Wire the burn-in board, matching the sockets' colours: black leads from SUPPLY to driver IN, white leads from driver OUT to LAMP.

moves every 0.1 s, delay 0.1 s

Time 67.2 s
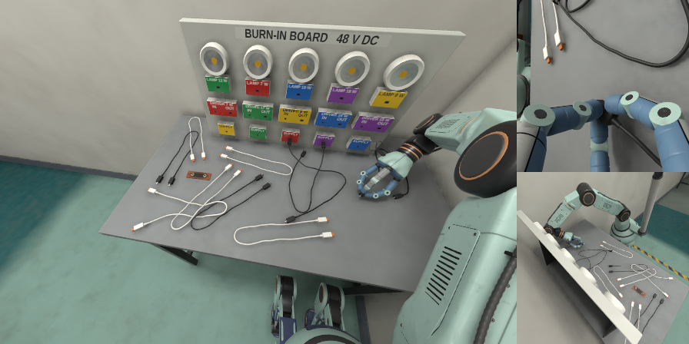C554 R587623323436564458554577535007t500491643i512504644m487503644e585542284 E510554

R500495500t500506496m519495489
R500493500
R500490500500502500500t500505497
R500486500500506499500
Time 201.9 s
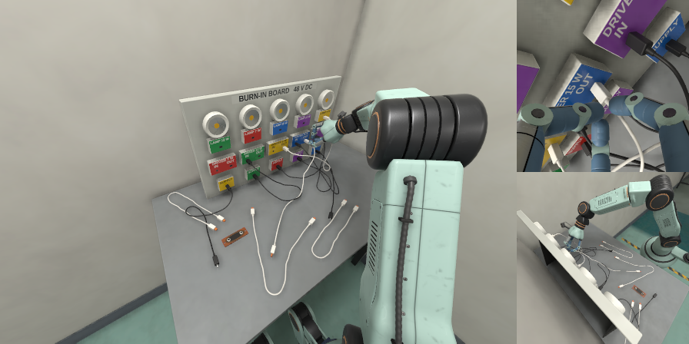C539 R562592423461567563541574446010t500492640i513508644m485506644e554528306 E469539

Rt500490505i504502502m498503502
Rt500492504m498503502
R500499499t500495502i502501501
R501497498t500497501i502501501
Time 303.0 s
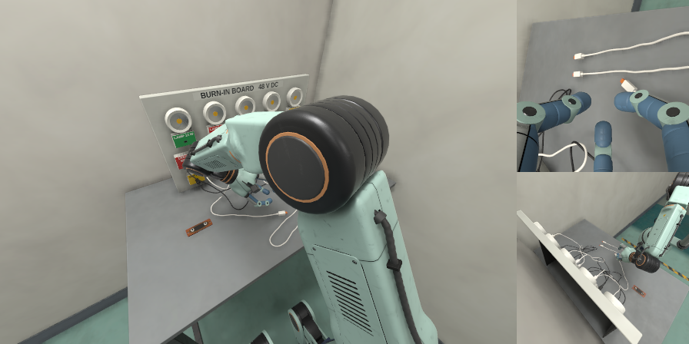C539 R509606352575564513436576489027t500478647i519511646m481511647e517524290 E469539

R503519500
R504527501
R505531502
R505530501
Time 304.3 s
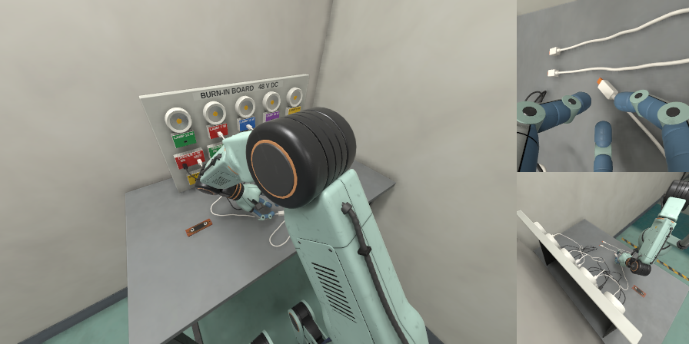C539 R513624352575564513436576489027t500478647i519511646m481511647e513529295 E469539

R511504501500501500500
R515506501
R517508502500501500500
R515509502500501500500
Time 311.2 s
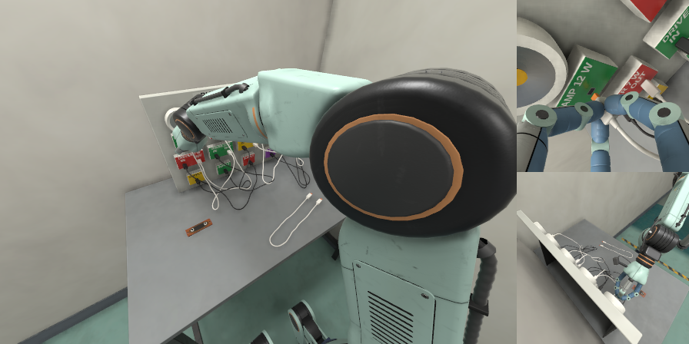C539 R439575381454562564536579450006t500493642i512503644m488504644e527517279 E469539

R497500503
R498500504
R498500504
R498500503
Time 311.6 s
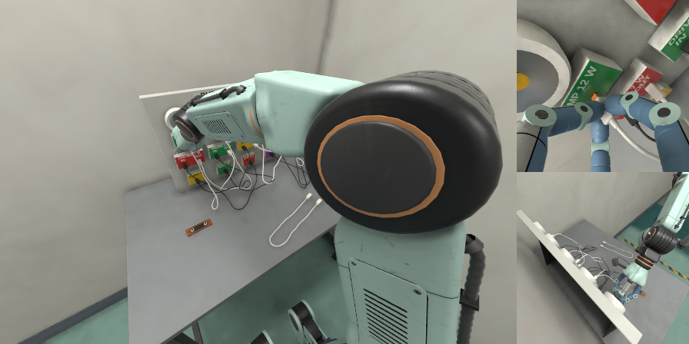C539 R438575382454561564536579450005t500493642i512503644m488504644e526517280 E469539

R498500503
Ri478496488
Rt500502499i479497488m521496488
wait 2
R497502504t500508495i471491479m528491480
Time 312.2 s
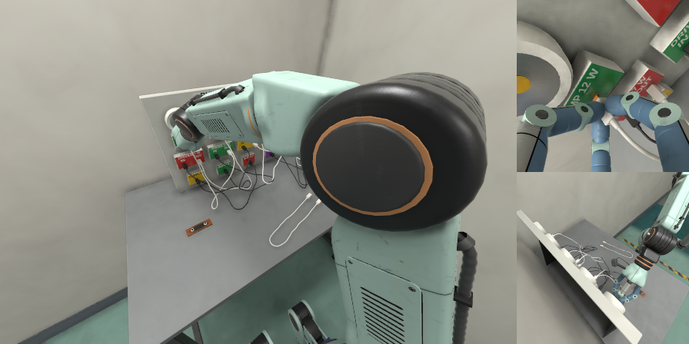C539 R437575383454561564536579450005t500493642i512504644m488504644e526517281 E469539

R496503507t500509495i469490478m530490478
R495503508i469490477
R494503509m530490478
R493504510
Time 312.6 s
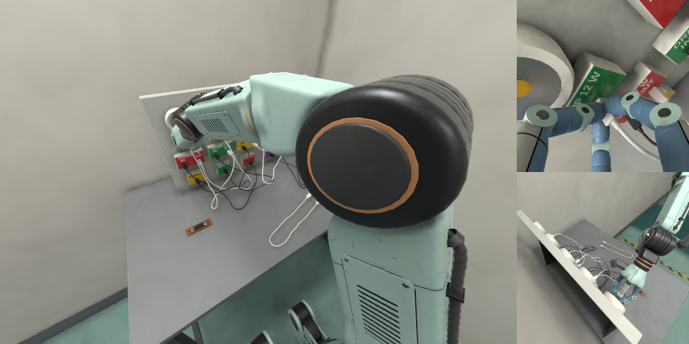C539 R436575384454561565536579451004t500494641i512504644m489504644e524518283 E469539

R493505511t500512492i474487481m527487480
Rt500511492
hold
Rt500510493
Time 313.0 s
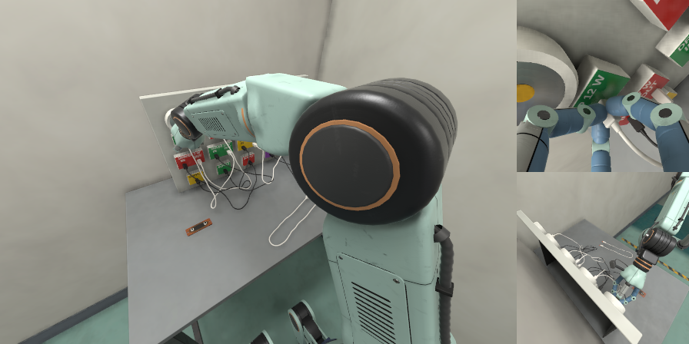C539 R435575386454561565536579450003t500496640i512505643m488504643e523519284 E469539

hold
Rt500508495i479489487m521490486
R496505506t500503498i492496496m508496496
R498504503t500499500i501500500m499500500
R500503500t500497500i503501500m498501500
R502502497t500497500i502501500
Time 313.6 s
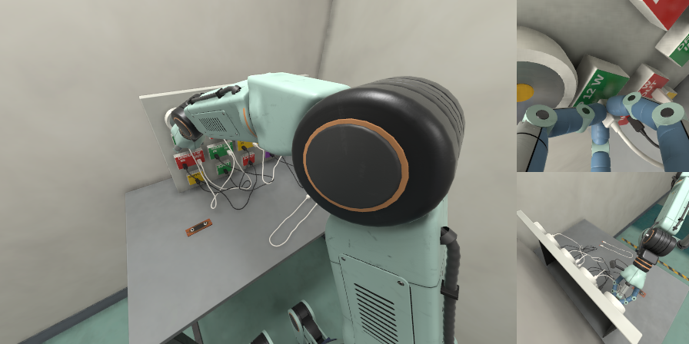C539 R436575385454561565536579451006t500495640i513506643m486505644e524518283 E469539

R504500494m499501500
R507496490
R511488484m500501500
R514482481t500498501i500501501
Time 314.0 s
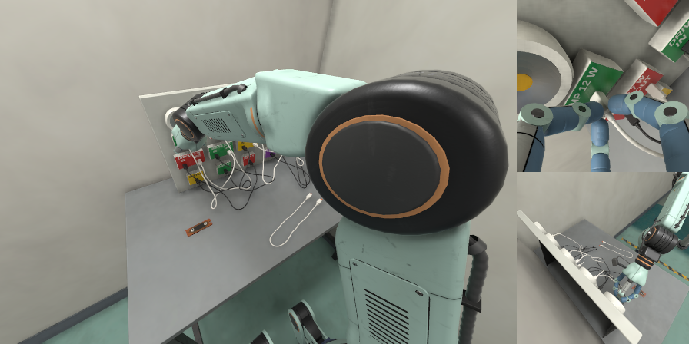C539 R439574381454561565536579450010t500492640i515506643m485505644e527517280 E469539

R509487487t500493504i502502502m498503502
R503495495t500490505i503503502m497504502
Rt500491504i503503502m497504502
Rt500494502
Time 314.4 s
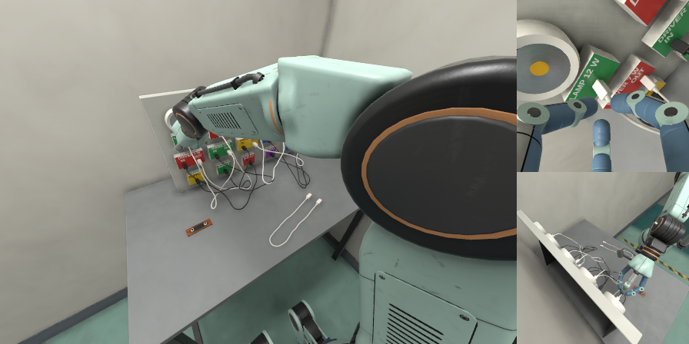C539 R442570376454561565536579451019t500484644i517508645m483508645e531514275 E469539

Rt500496501
R502498497t500498501m499501501
R505494494
R511489487
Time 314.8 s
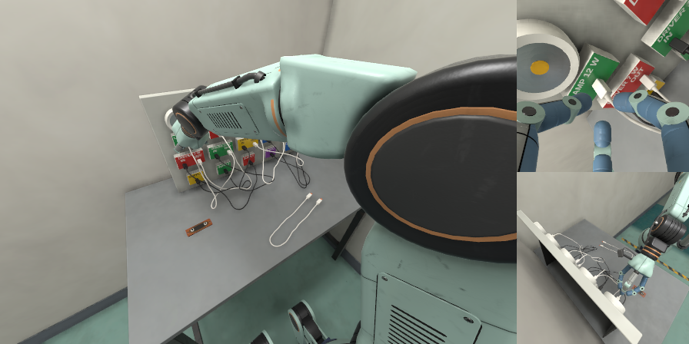C539 R442569376454561564536579450025t500479646i518510646m482510646e532514275 E469539

R517486482
R527486478500503500500
R537491478500506500500
R544502483500511500500
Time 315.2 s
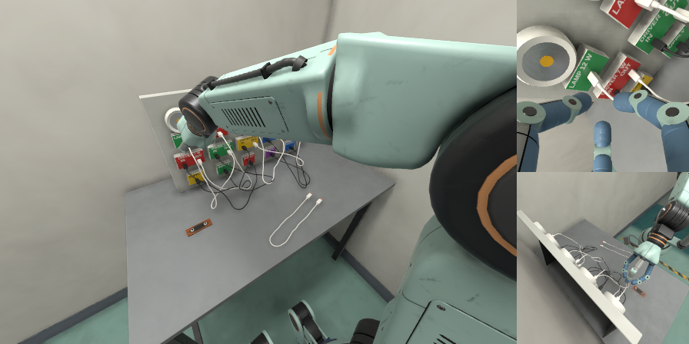C539 R450564369455561565535579450026t500479646i518510646m481511647e540511267 E469539

R546513491499516500500
R545521498499518499500
R545526501499519499500
R544527502499520500500
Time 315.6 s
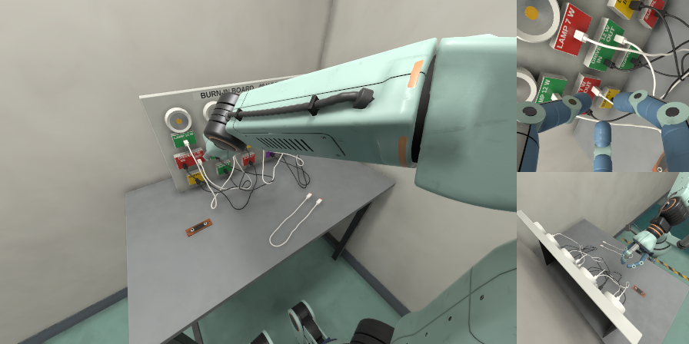C539 R472569364472561574522579443026t500479646i518510646m481511647e549509258 E469539

R544526502499520500500
R544526502499520499500
R544527502499520499500
R544527502499520500500
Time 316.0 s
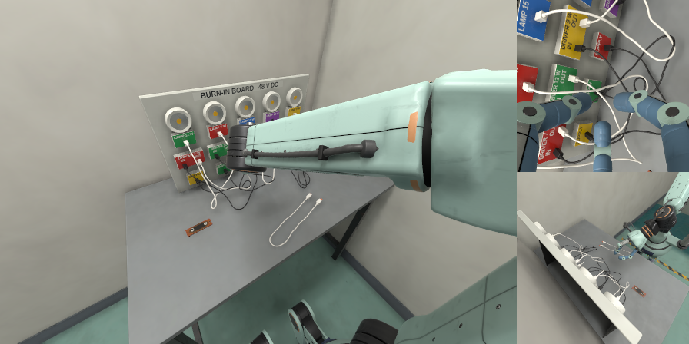C539 R492581365494562578504578438026t500479646i518510646m481511647e550509255 E469539

R544526502499520500500
R544526503499520500500
R545527503499520500500
R545527502499519499500
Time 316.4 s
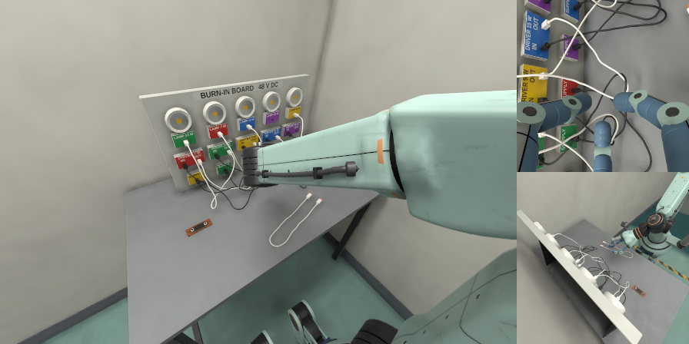C539 R513592366517563576485578439026t500479646i518510646m481511647e547509256 E469539

R544526502500519499500
R544528503500520500500
R541530504499519500500
R536533504499519500500
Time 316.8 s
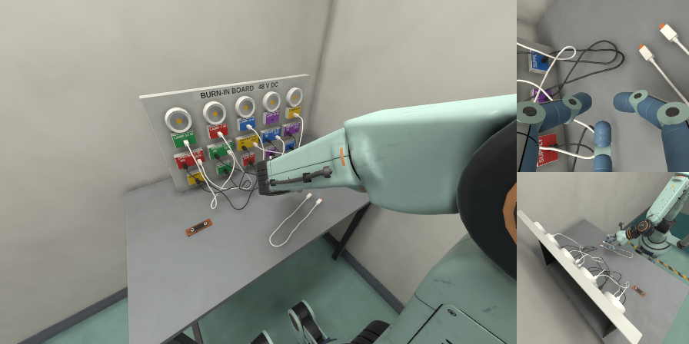C539 R530603367535563569471577444026t500479646i518510646m481511647e542510262 E469539

R531536505500517500500
R522535506500513500500
R512530505500508500500
R506521503500504500500
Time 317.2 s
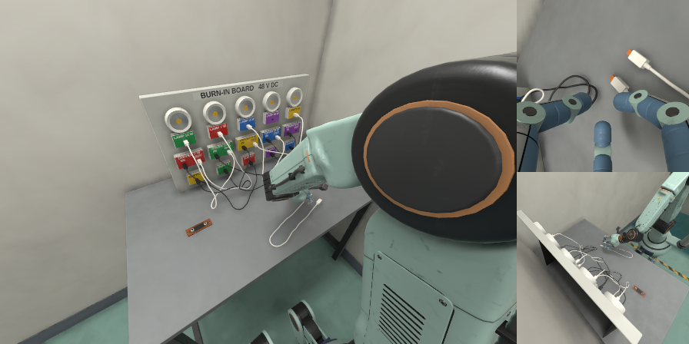C539 R545619369551564557457577453026t500479646i518510646m481511647e535514276 E469539

R503513501
R501506500
hold
R499500500
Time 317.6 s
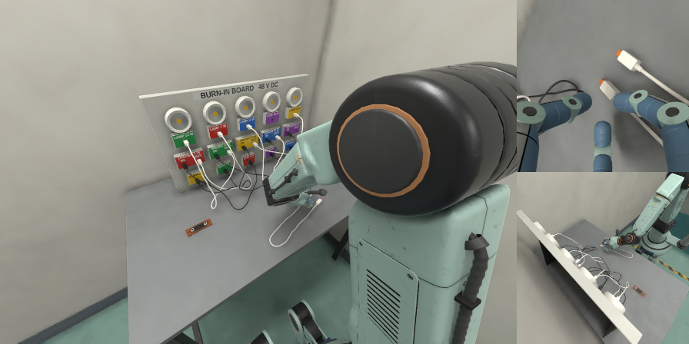C539 R546624369553564556456577454026t500479646i518510646m481511647e532516282 E469539

hold
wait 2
R504502503
R508504506
R513507510499500500500
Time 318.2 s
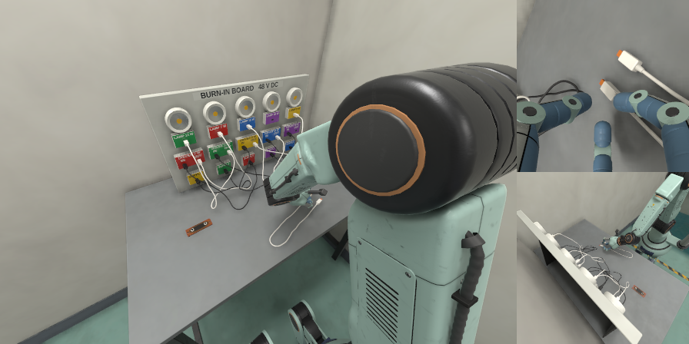C539 R547625370552564556456577454026t500479646i518510646m481511647e532516283 E469539

R516510513
R512510510
R506509506
R502508502
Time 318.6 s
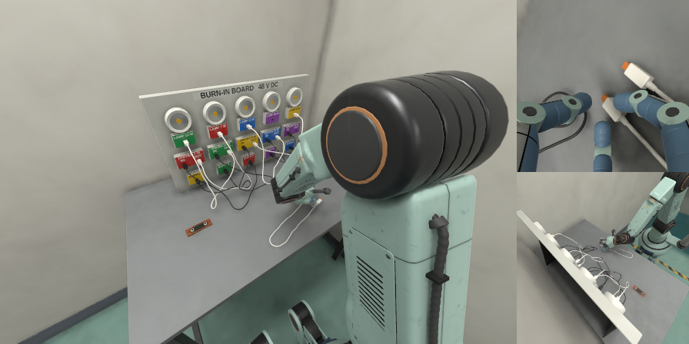C539 R553629375552565555456576453026t500479646i518510646m481511647e532519288 E469539

R500508500m501499499
R500506500t500504499i495498499m506497498
R500504500t500504500i497499500m504498500
R500503500t500503499i497498499m504498499
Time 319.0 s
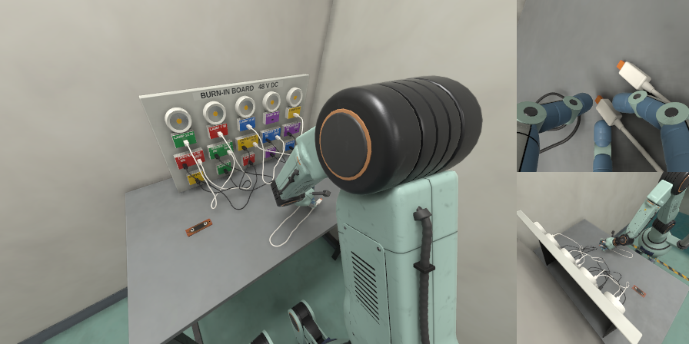C539 R553632375553564556456576453021t500481646i516509646m484509646e532520291 E469539

R500503500t500503501i498499501m502499501
R500503500t500502499i497499499m503499499
R500504500t500506497i492497496m508497496
Rt500509495i487495493m513494493
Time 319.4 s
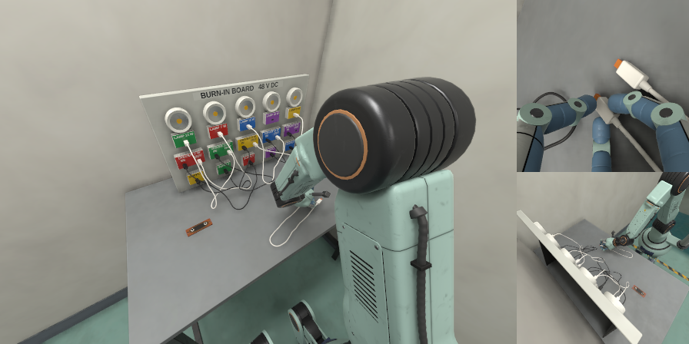C539 R553633375553564556456577453014t500485646i514506645m486506645e531520291 E469539

hold
hold
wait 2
Rm512498494
R500496500
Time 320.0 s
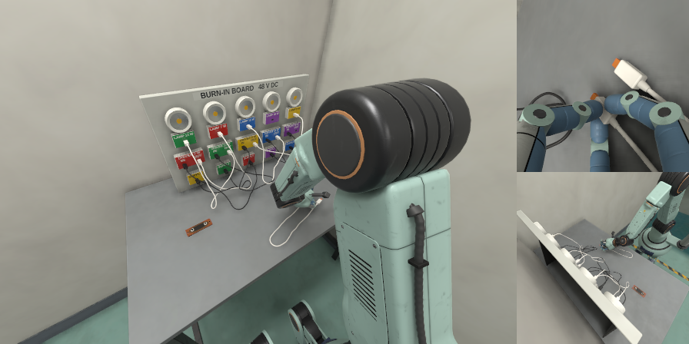C539 R553633375553564556456576453007t500491642i513503644m487503644e531521292 E469539

R500492500
R500488500
R500487500
R500491500
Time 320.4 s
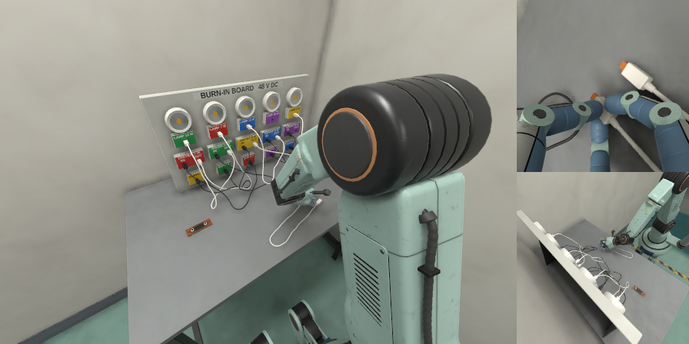C539 R553630375552564556456576453007t500491642i513503644m488503644e532519290 E469539

hold
hold
hold
R501496500501500500500t500505497i483495491m517495491
R501490500502500501500t500506497i482494490m518495490
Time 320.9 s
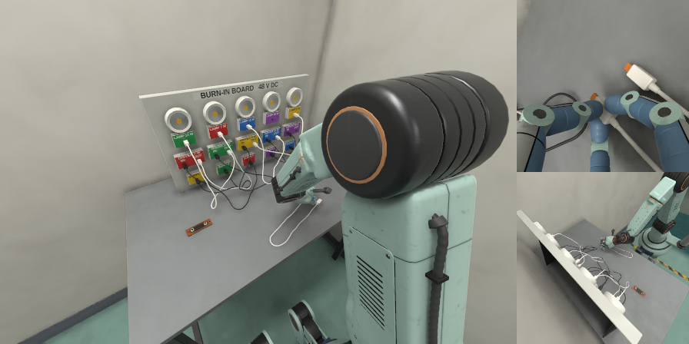C539 R553628375552564556456576453007t500491642i513503644m488503644e532519288 E469539

R502481501504500501500
R504472503506501502500
R509464507508499505500i482495490
R515459512509496508500
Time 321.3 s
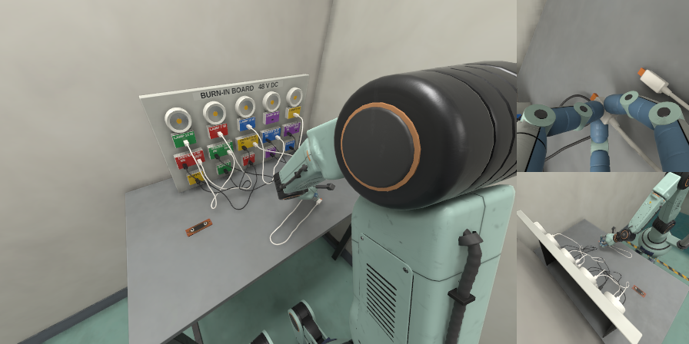C539 R554622375552563558455578456006t500492642i512503644m488503644e534516282 E469539

R522460518508491510500
R526463524506486511500
R526468530503482509500
R523471535502480506500
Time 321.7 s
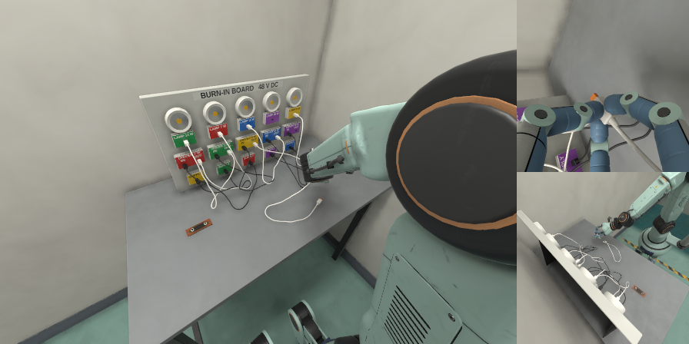C539 R562603384534561571448575460006t500492642i512503644m488503644e538512270 E469539

R518474540501478504500
R514476544501476502500i481495490m519495490
R510479547500475499500
R506482549500474496500m519495489
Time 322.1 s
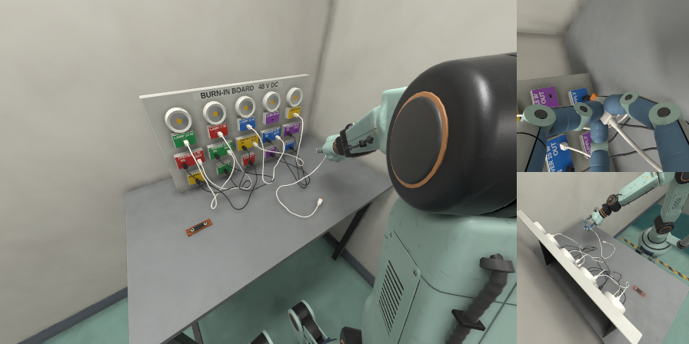C539 R569593399508562578455572447006t500492642i512503644m488503644e541514279 E469539

R500489550500473495500i481496489
R493494551501472493500
R485502550501472491500m519496489
R478508547501473491500
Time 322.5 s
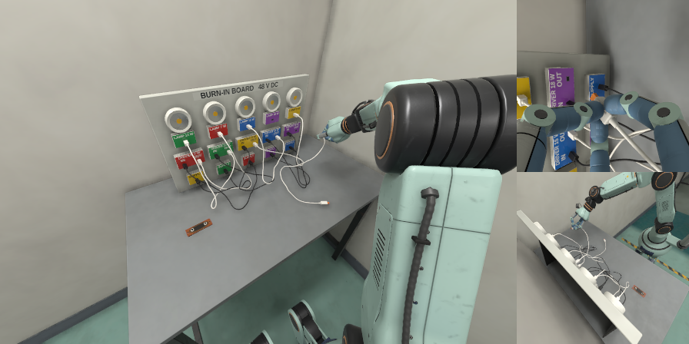C539 R569587422478563574488574433006t500492642i512503644m488503644e551522298 E469539

R475514544502475490500
R475518540503477489500
R478518534503482491500
R482515527503488494500t500504498
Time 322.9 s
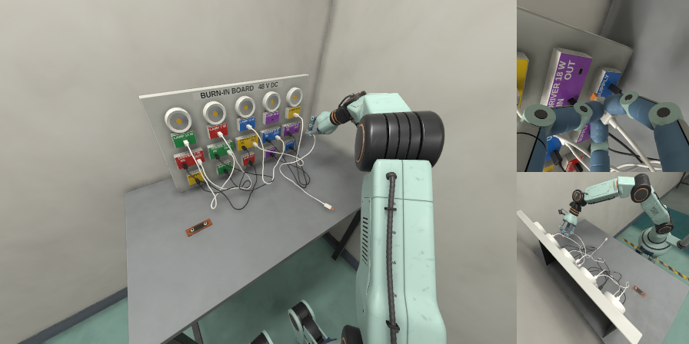C539 R560592441462567563525573437006t500492642i512503644m488503644e557539318 E469539

R488511518503494498500
R493507510
R497503504501499500500
R499501502501500500500
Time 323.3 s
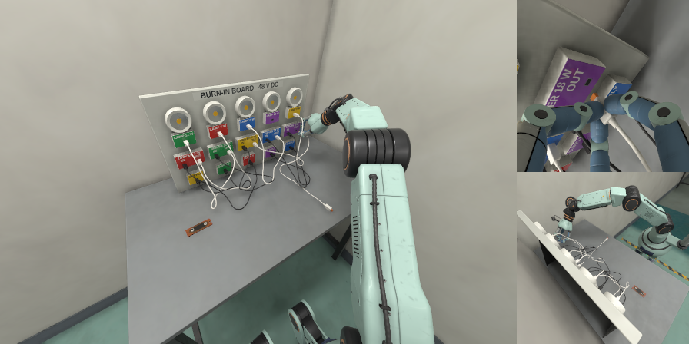C539 R554597449458568561536574443006t500492642i512503644m488503644e559549327 E469539

hold
hold
R499500502501500501500t500507496i477494486m523494486
R499501505502500503500t500512492i472491480m528491480
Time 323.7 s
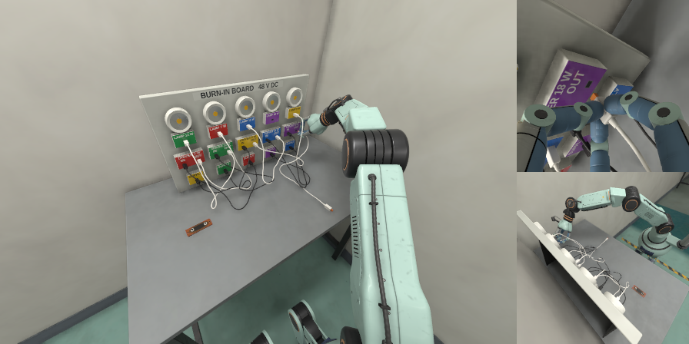C539 R554597450458567561536574443006t500492642i512503644m488503644e559549327 E469539

R499502506502501504500t500512492i471491479m529491479
R499502506502501503500
R498501505t500511493
R498501505500500501500
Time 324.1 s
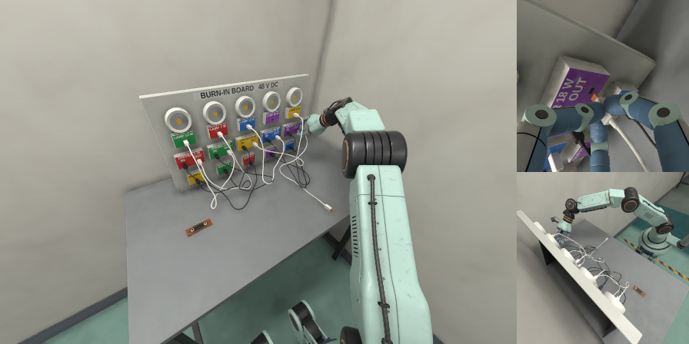C539 R553598452456564563533577445004t500494641i512503644m488503644e559551328 E469539

R498500504m529491479
R498500504t500510494i471491479
R498500503
R498501503
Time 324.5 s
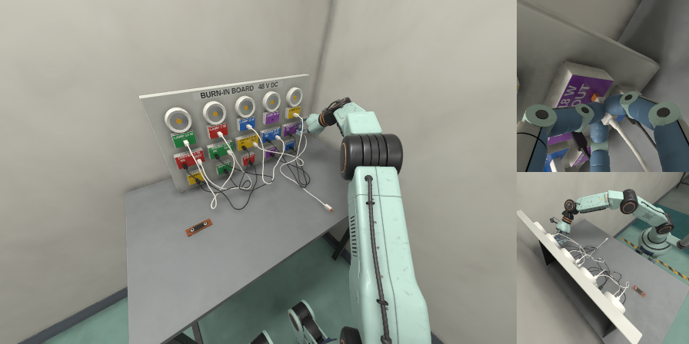C539 R552598454455563563532577445004t500494641i512503644m488503644e559553330 E469539

R497501504
R495502507t500508495m530491478
R494503508i470491478
R494504509
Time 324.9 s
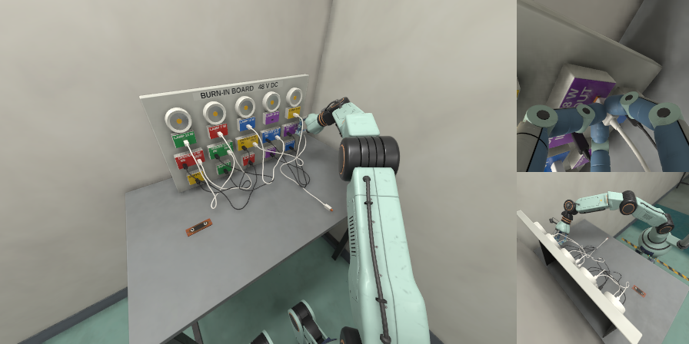C539 R551598455455563563532577445003t500495640i512503644m488504644e559555331 E469539

R494504510
R494504510t500510493i474487480m527487480
Rt500509494i474487481
R494505509
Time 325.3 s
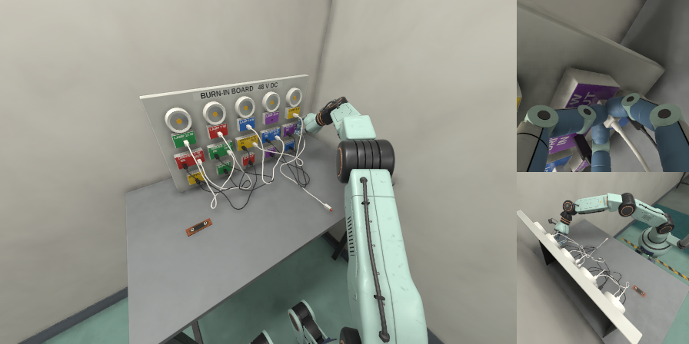C539 R550598457455563563532577445003t500497639i511505643m487505644e559558333 E469539

hold
hold
R497504505t500504498i486492492m515493492
R499503501t500499500i499500500m501500500
R500502499t500498500i502501500m499501500
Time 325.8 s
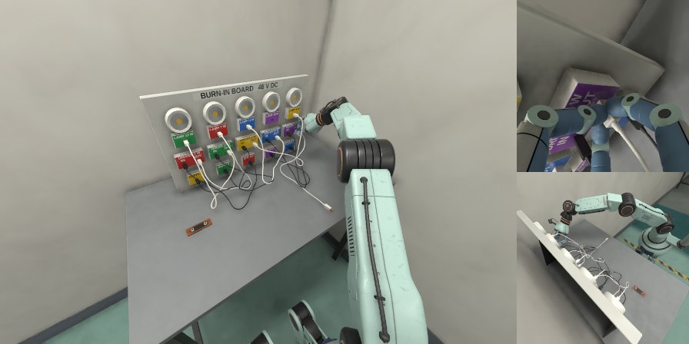C539 R551598457455563563532577445003t500497639i511505643m487505644e559557333 E469539

R502501497t500497500i502502500m498502500
R504499494
R507495489
R511487483
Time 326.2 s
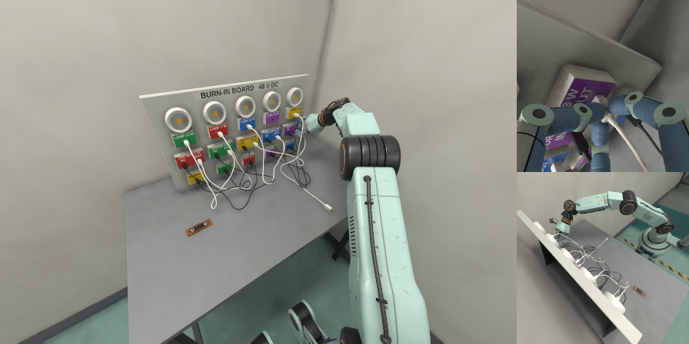C539 R552598454455563563532577445010t500493640i514507644m485506644e559554330 E469539

R513483481t500497502i501501501
R509487487t500492504i503502501m498502501
Rt500489505i503503502m498503502
Rt500491504i503503502m497503502
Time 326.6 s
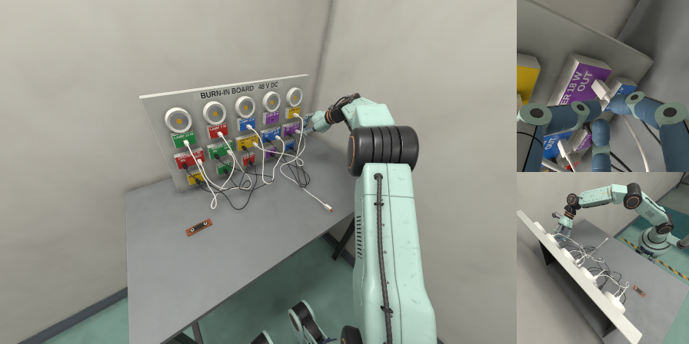C539 R556592448455563563532578445013t500490642i515508644m484507644e560546325 E469539

Rt500494503
Rt500496502i502501501m499502501
R501498498
R503496496500501500500
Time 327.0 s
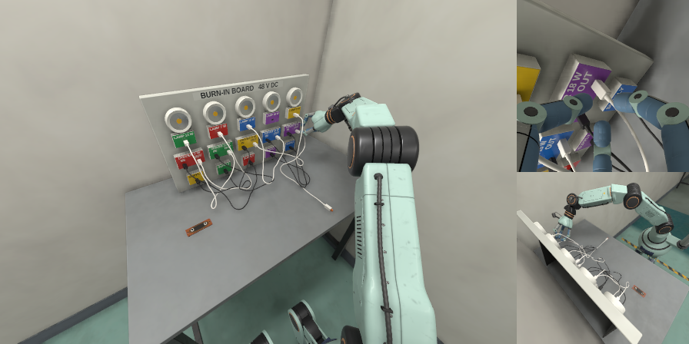C539 R556592448455563563532577445024t500480646i518510646m482510646e560546325 E469539

R506492491500502500500
R508489487499503500500
R510486482499507502500
R513485477500512504500
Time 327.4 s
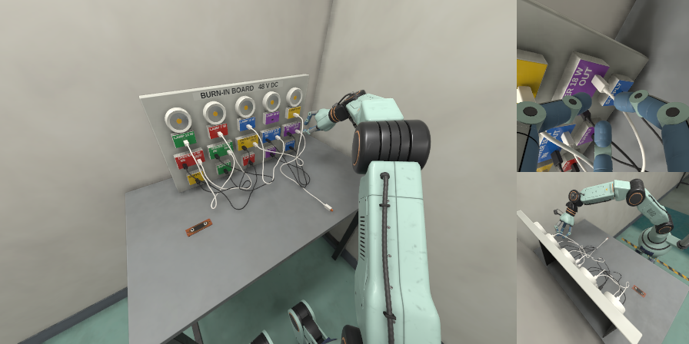C539 R559588443458563565529577443026t500479647i518510647m482511647e559542321 E469539

R513486472501519507500
R512489470501526511500
R511493468502529512500
R510496468502530510500
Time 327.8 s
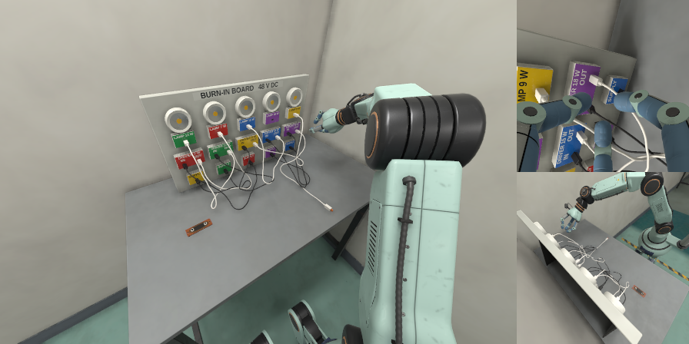C539 R566583432473557577500580440026t500479647i518510647m482511647e554527306 E469539

R509500467502530509500
R508503467502529509500
R507505467502528509500
R507506467501528508500
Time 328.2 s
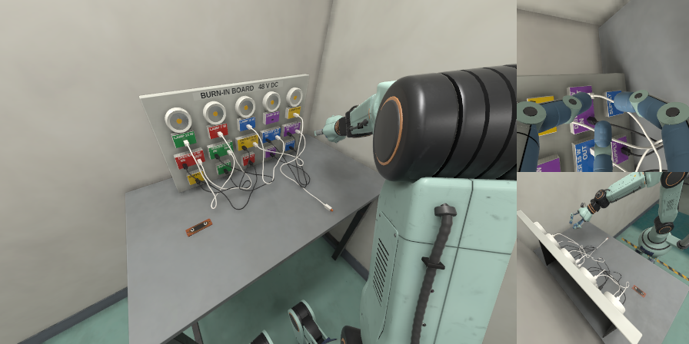C539 R571582418502552585463580452026t500479647i518511647m482511647e545517289 E469539

R507507467501528507500
R506507469501527507500
R506508469501527507500
R506509469500527506500
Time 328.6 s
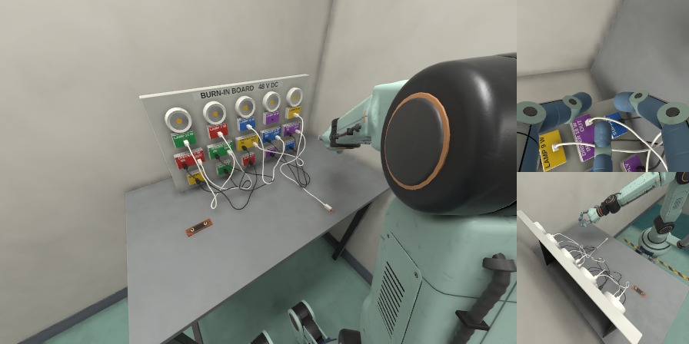C539 R575584403531552579439575474026t500479647i518511647m482511647e540513277 E469539

R505509469499527506500
R504509470498527507500
R502510471497527506500
R501511472496527506500
